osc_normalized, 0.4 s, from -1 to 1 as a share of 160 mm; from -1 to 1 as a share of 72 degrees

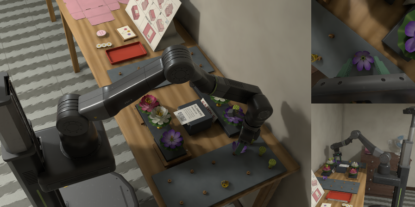R 673 -221 843, -19 -3 -98, 66 74 -15, 60. Base. Camera 65 -868 2060, 23 61 -76, 94 -34 0

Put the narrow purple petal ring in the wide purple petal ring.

[0.008, 0.002, 0.032, 0.000, 0.000, 0.000, -0.09, 0.000, 0.000, 0.000]
